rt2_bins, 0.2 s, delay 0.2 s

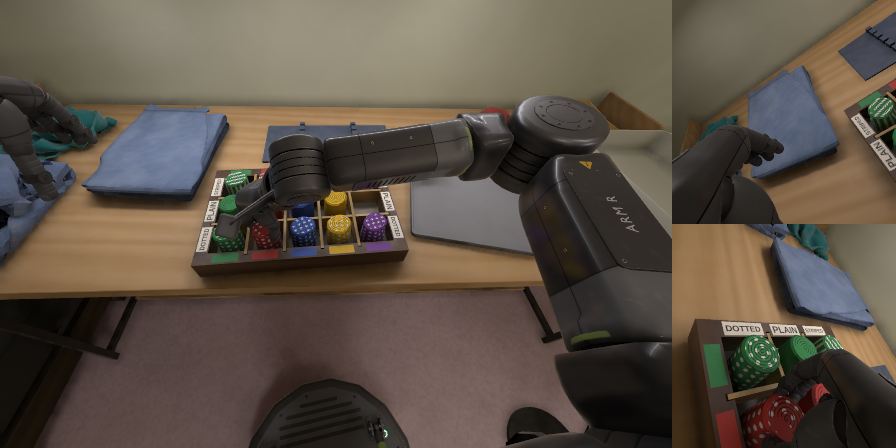R 466 54 67, 0 0 -100, 77 64 0, 35, tips 15 21 124, 24 70 125, 7 70 125, -10 41 65, -22 39 58. L 497 285 236, 0 0 -100, -100 0 0, 96, tips 15 12 123, 21 -106 124, 4 -106 125, -13 -107 122, -28 -104 102. Base. Head -11 43. Camera 154 -15 468, 59 -14 -79, -19 -98 3

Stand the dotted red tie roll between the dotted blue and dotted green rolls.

0 128 128 128 128 128 128 105 128 126 128 128 132 128 128 132 128 128 128 128 128 128 128 128 128 128 128 128 128 0 128 128 128 128 128 128 128 128 128 128 128 128 128 128 128 128 128 128 128 128
